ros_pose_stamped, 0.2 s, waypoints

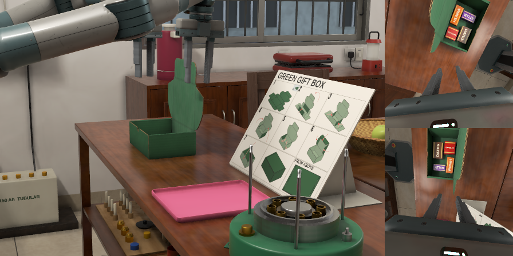R 713 -144 238, -5 1 -100, 100 -3 -5, 45. L 648 208 218, -2 -3 -100, -85 -52 3, 44. Camera 174 -1673 439, 32 93 -21, 95 -32 0
right_pose: {position: {x: 0.7133, y: -0.1439, z: 0.2384}, orientation: {x: -0.717, y: -0.697, z: 0.015, w: 0.021}}
right_gripper: {position: 0.0451}
left_pose: {position: {x: 0.6477, y: 0.2080, z: 0.2180}, orientation: {x: 0.872, y: -0.489, z: -0.002, w: 0.017}}
left_gripper: {position: 0.0444}

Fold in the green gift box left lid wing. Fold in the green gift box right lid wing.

right_pose: {position: {x: 0.7350, y: -0.1364, z: 0.2342}, orientation: {x: -0.697, y: -0.717, z: 0.015, w: 0.016}}
left_pose: {position: {x: 0.6907, y: 0.1774, z: 0.2361}, orientation: {x: 0.759, y: -0.650, z: -0.011, w: 0.014}}
